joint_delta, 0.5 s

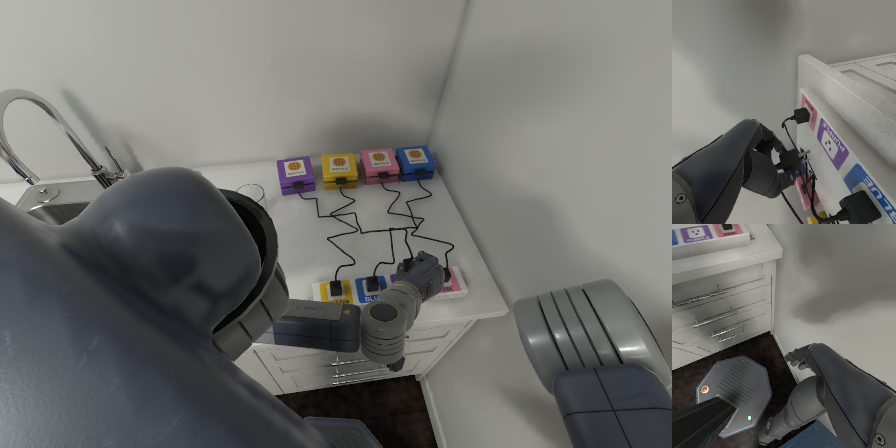R joints -36 78 139 130 138 84 73, 213 -195 59, -45 29 -84, 89 10 -44, 96, tips 15 -12 123, 21 106 124, 4 106 125, -13 107 122, -28 104 102. L joints -85 -27 39 118 -44 -70 4, 429 202 114, 48 70 -53, -83 56 -2, 10, tips 15 -31 124, 16 -66 125, 6 -45 63, -10 -42 56, -22 -42 51. Torso joints 732. Base. Head 48 51. Camera 84 57 678, 42 47 -78, 74 -67 0

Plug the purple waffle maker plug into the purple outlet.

L491504464428417521559490t502480493i503520493m500501501r500500500l501501501 B500500500 E500500
